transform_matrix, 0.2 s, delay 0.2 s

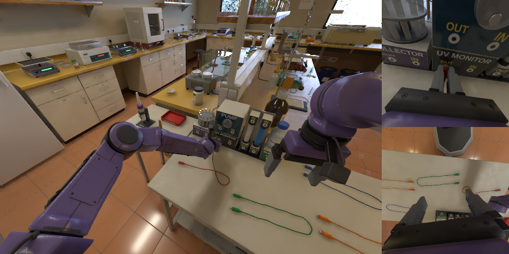R 382 -176 1104, 0 0 -100, 0 100 0, 94. L 719 11 853, 83 -25 -50, -29 -96 0, 13. Base. Camera 130 21 1423, 75 18 -64, 24 -97 0
right matrix: -1.000 -0.001 0.002 0.382 -0.001 1.000 0.000 -0.176 -0.002 0.000 -1.000 1.104; gripper: 0.094
left matrix: 0.481 -0.287 0.828 0.719 -0.142 -0.958 -0.250 0.011 0.865 0.003 -0.502 0.853; gripper: 0.013
base: 0.000 0.000 0.000

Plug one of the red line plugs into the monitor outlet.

right matrix: -1.000 -0.002 0.000 0.384 -0.002 1.000 0.001 -0.177 0.000 0.001 -1.000 1.103
left matrix: 0.472 -0.287 0.833 0.732 -0.140 -0.958 -0.250 0.008 0.870 0.002 -0.493 0.853; gripper: 0.000
